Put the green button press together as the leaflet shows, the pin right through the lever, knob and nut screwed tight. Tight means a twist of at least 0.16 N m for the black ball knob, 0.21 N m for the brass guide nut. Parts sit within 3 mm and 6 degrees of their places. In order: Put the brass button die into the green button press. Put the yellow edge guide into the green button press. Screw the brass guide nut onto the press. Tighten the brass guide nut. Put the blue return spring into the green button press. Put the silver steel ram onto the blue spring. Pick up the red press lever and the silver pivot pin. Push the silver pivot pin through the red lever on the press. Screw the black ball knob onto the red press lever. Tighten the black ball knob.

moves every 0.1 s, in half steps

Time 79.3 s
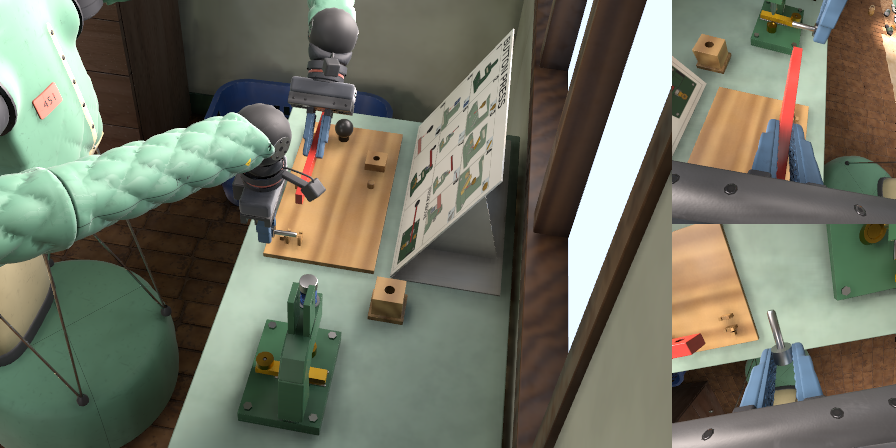C546 R479746482501600507480507402019e389659394 L497742524485567428402500520012e490712689

R485444394507500498500e415550448 L503438390
R485444394506500500500e424552455 L503440390
R488448399504500499500e433548464 L506440393
R490454405504500499500 L506442395
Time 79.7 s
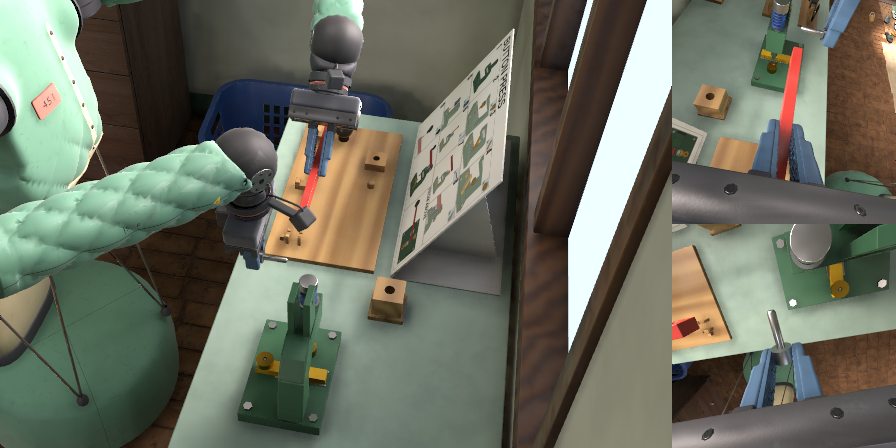C546 R477735458502599512480512403019e369670384 L498730500485568428402500520012e499704665

R494462413 L504440395
R497474424500500500500 L503444397
R501484438500500500500 L503454403e513478391
R504492451 L502468413e508484400
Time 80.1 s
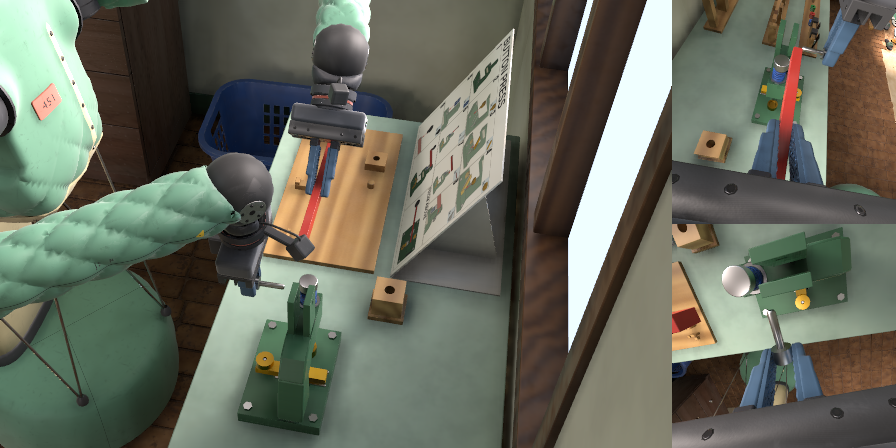C546 R476730441502599514480514403019e360676380 L499720477485567428402500520012e503697643

R503494470 L500484423e506498414
R501496484 L499496433e505506420
R500496494 L497502445
L497502453
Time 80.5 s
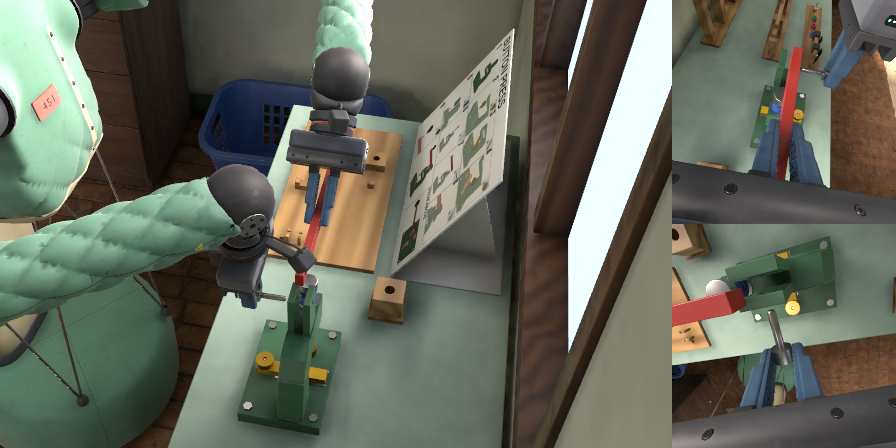C546 R477730436502599514480514403019e359678380 L499719461485567428402500520012e503695627

L499500468
L497498480
L500496494
hold
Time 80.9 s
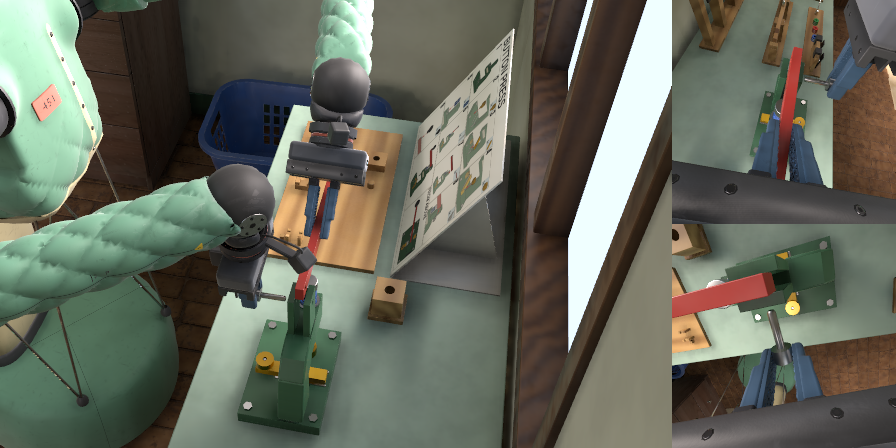C546 R477729436502599514480514403019e359678380 L499720456485567427402500520012e503695622

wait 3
R499496504
R498496506 L498494506
hold
hold
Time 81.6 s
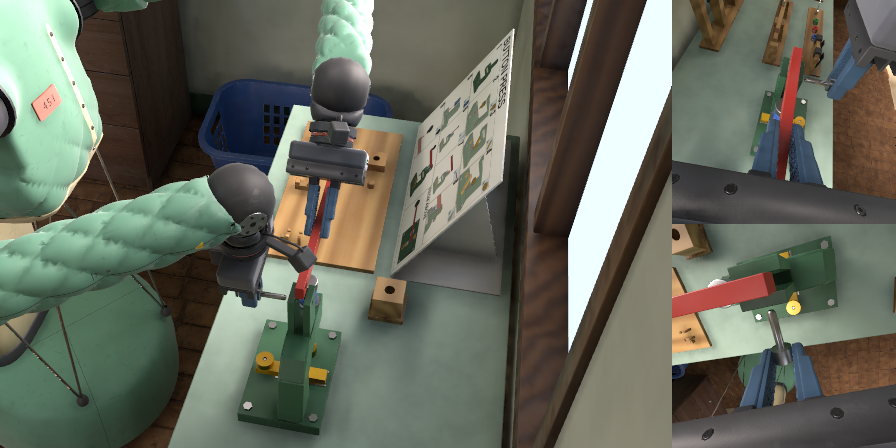C546 R477729437502599514480514403019e359677380 L499720456485567427402500520012e503695622

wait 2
R499496504 L497496503
L497498503
L497502503
L499504502
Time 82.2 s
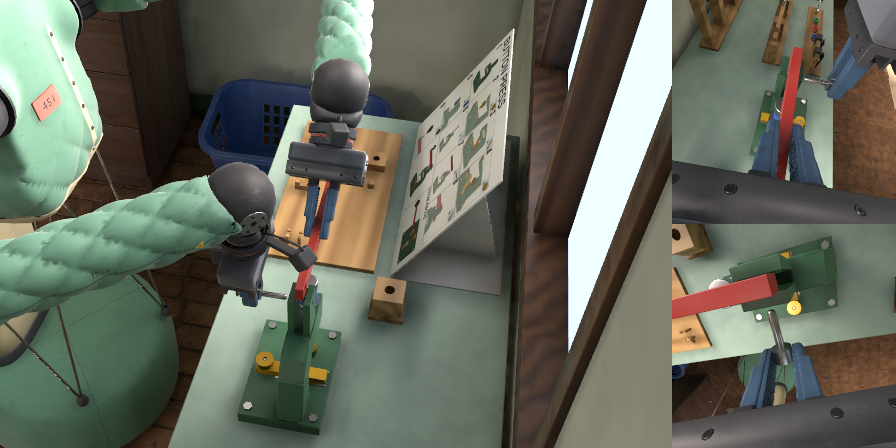C546 R477729437502599514480514403019e359677380 L499721456485567427402500520012e503696622

L499506502
L497494503
L497488503
hold
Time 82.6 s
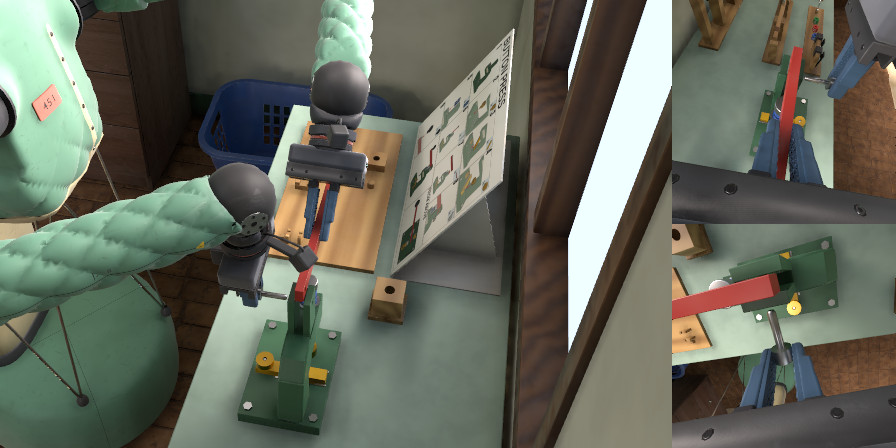C546 R477730437502599514480514403019e359677380 L499721456485567427402500520012e503696622

hold
hold
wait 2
L499492504
L499490504499498502500
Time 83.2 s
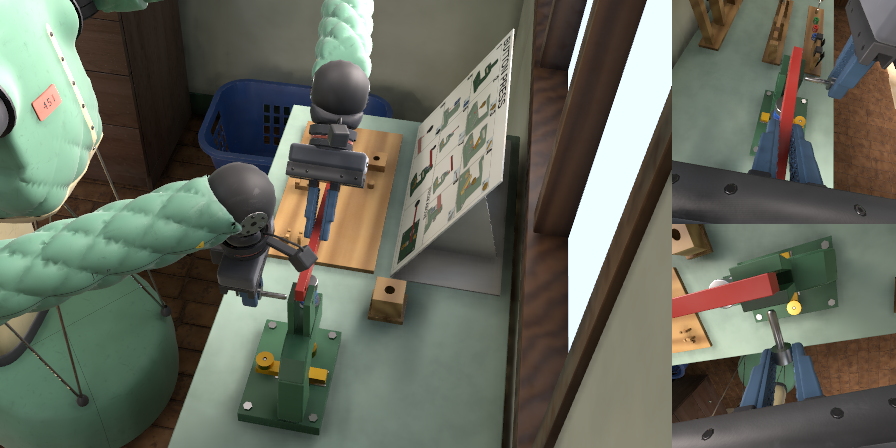C546 R477729437502599514480514403019e359677380 L499721456485567427402500520012e503696622

L499492504
L499500504
L498504501
L498506501
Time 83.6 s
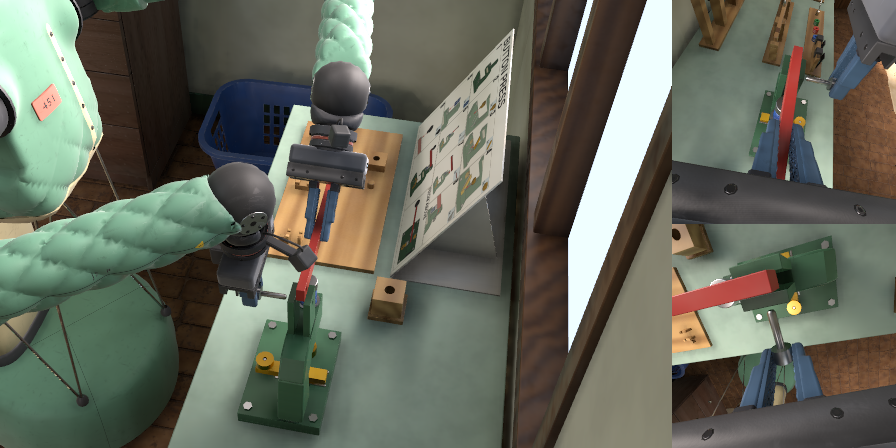C546 R477729437502599514480514403019e359677380 L499722456485566427402499519012e503697622

L499494504
hold
hold
hold
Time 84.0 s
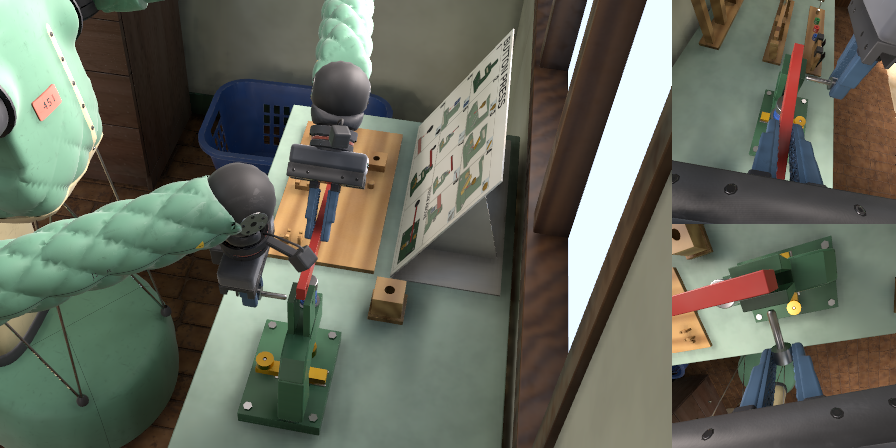C546 R477729437502599514480514403019e359677380 L499722456485567427402499519012e503696622

hold
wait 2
L497490503503502497500
L497486503507502496500
L495492503
